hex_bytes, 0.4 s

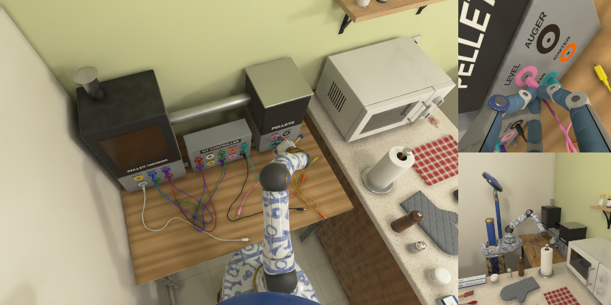R 219 1205 734, -26 64 72, 21 77 -61, 1, tips 0 -5 147, 10 6 146, -7 5 147. Base. Camera 1335, -1 87 49, 100 1 0

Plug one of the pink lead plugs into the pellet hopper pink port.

8067B783A800800800FFF8008477D479F7CF7D28467D77D2800800800
